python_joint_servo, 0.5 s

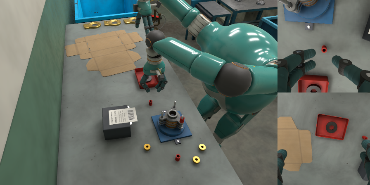R joints 150 87 -85 107 126 -109 -33, 400 -259 272, 0 0 -100, 0 100 0, 126, tips 0 -75 146, 12 74 147, -12 74 147. L joints 137 41 -85 92 -67 87 69, 465 -22 125, 1 1 -100, 98 -17 0, 28, tips 0 23 146, 12 -22 146, -12 -22 147. Torso joints 386. Base. Camera 778 530 715, -29 -66 -70, -91 42 -1
right.servo_j([2.622, 1.526, -1.480, 1.876, 2.194, -1.904, -0.574])
right.gripper.move(0.126)
right.move_thumb(0.000, -0.075, 0.146)
right.move_index(0.012, 0.074, 0.147)
right.move_middle(-0.012, 0.074, 0.147)
left.servo_j([2.383, 0.711, -1.490, 1.604, -1.168, 1.522, 1.205])
left.gripper.move(0.028)
left.move_thumb(0.000, 0.023, 0.146)
left.move_index(0.012, -0.022, 0.146)
left.move_middle(-0.012, -0.022, 0.147)
torso.move(0.386)
base.move(0.000, 0.000, 0.000)

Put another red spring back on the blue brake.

left.servo_j([2.288, 0.634, -1.537, 1.604, -1.267, 1.416, 1.218])
left.move_middle(-0.012, -0.021, 0.147)
